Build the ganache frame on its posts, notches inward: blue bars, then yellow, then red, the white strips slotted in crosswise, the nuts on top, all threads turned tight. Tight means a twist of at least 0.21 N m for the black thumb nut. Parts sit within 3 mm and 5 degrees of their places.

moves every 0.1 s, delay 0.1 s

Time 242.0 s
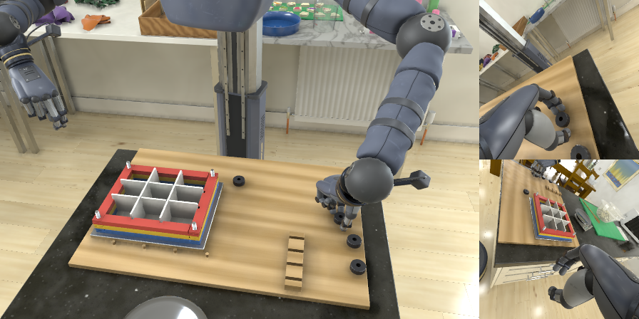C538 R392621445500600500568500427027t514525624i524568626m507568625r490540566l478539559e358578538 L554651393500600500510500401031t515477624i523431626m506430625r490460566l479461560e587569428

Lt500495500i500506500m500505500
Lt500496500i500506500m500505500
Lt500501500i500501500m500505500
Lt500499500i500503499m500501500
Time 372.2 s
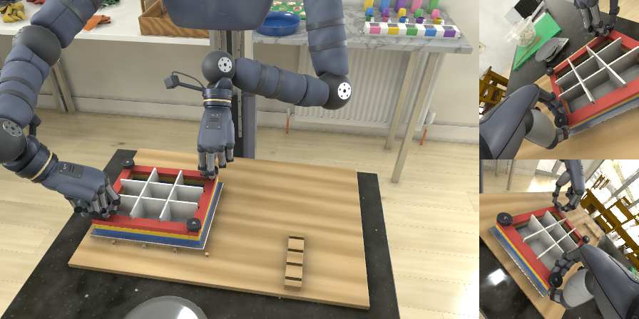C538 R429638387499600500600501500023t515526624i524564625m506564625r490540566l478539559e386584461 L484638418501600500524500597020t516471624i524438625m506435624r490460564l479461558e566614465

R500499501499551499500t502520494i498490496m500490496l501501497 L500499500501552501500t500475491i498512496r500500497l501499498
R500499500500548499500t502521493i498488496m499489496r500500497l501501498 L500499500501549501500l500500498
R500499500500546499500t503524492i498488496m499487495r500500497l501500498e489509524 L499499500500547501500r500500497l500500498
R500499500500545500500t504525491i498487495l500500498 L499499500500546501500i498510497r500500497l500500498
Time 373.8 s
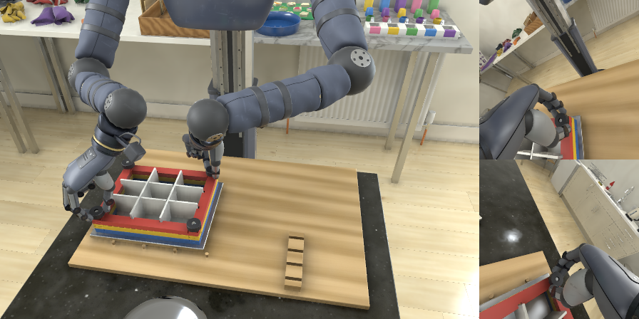C538 R429638387500600500411500454019t515529624i524563625m506563625r490542556l478542551e410605467 L485638418501600500521500402018t518471624i524439625m506437624r490457556l478458550e555585429

R499498500500500500500 L493499502500501501500
hold
hold
R499498501500498500500t502520493i499490496m499489495r500501500 L493499502500498501500t496480493i499509497m500508497
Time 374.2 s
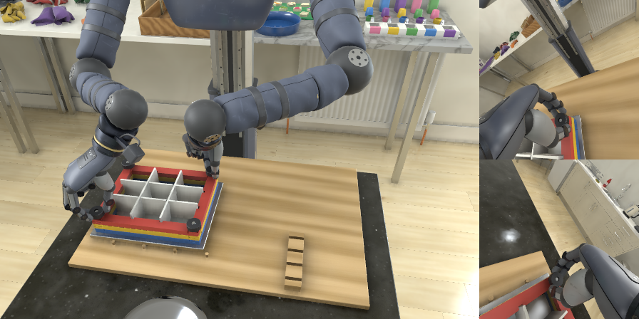C538 R429638387500600500411500455019t515529624i524563625m506563625r490542556l478542551e410605467 L485638418501600500520500402018t518471624i524439625m506437624r490457556l478458550e554585429

R499498501500493500500t501508498i499496499m500496498e491497500 L493499502500493501500t497492498i499503499m500503499
R499498500500480500500t500499500i500501500m500501500r500499500 L494499502500480501500t500501500i500499500m500499500
R499498500500466500500t500498500i500502500m501502500r500499500 L494499502500466501500t500502500i499498500m500498500
R499499501500454500500t500497500i500503500m500503500 L496500501500454500500t499502500i500497500m500496500e537509517
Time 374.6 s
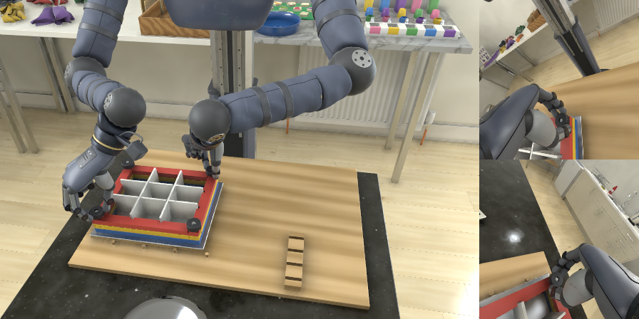C538 R429638387500600500422500438022t515527624i524564625m506564625r490542556l478542551e402604470 L485638419500600500539500408022t519474624i524437625m506436624r490457556l478458550e561587432

R499500501501447500500t499498500i500504500m500503500 L499500501500446500500t499501499i500497500m500497500
R499501502501444500500t499498500 L501500501500443500500
R500501502500444499500 L501500501500443501500t501498499
R500501501500446499500t500500499m500501500r500499502l500499501e464473506 L501500501500445501500e528516531
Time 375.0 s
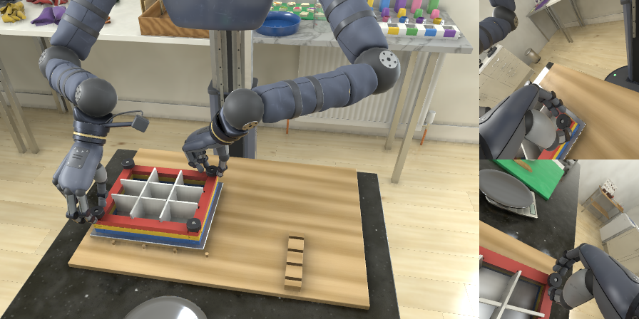C538 R429637387499600501488500401028t515524624i524568625m506568625r490542556l478542551e384598478 L484638419501600500592499462028t518477624i524434625m506433624r490457556l478458550e578591442

R499501500500449499500t500501500i500501500m500501500r500499506l501498505 L500499500500448501500e516524534
R498502500500452499500m500501500l500499504e481473491 L500499499500451500500t499499500i500498500r500501502l500501501
R498502500500455499500l501498504 L500500499499453500500t498500501m500499501
R499501499500456499500r500500502l500499504 L500500499499454500500i500498500m500498501r500502506l500501504
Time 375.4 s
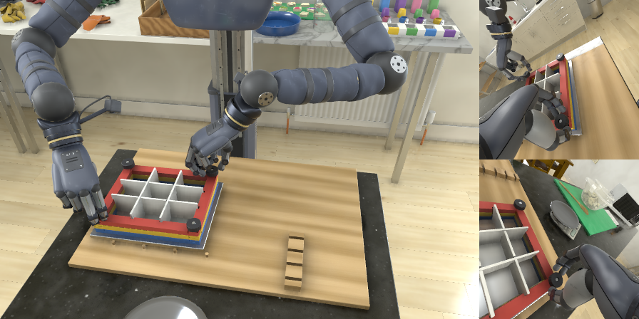C538 R429638387499600500558500418029t515524624i524569625m506569625r490541561l478540555e376587475 L485638419500600501594499535027t518475623i524433625m506433624r490458557l478458551e581600454

R500500500500455499500r500500502l501499504 L501500499499454500500t498500501r500501504l501502506
R500500500500453500500r500500502l500501503 L501500499500452500500i500499500
R500501500500450500500r500500502l500500502 L500500500500449499500r500500502l500500503
R500501500500446500500r500500502l500500501 L500499499500445499500r500500502l500500502
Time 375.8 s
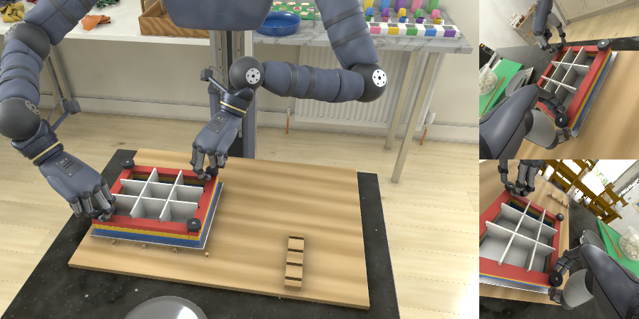C538 R428638387500600500596500472029t515525624i524569625m506569625r490541564l479539559e383583463 L485638418499600501551500586029t516476625i524432625m506431625r490459561l478461557e569612464

R500500500500450500500 L500499500499449499500m501500500
R501499500500459500500 L501500501499458499500r500500502l501501502e457511509
R500500500500474501500 L501500501500474499500r500500502
R500500500 L501500500500489499500r500500502
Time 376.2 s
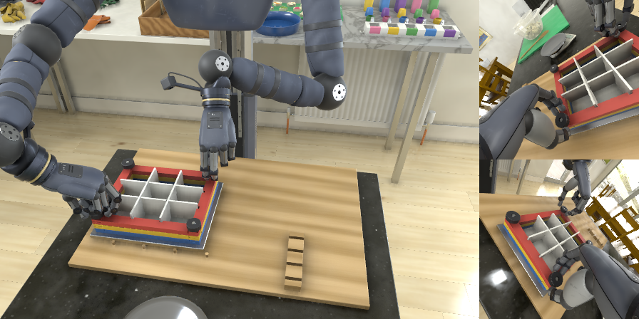C538 R429638387501600500593499537029t515525624i524569625m506569625r490541565l478539560e397578449 L485638418499600500486500599029t516476625i524431625m507431625r490459564l479461559e552618469

R500500500500498501500
L499500501r500501501
hold
hold
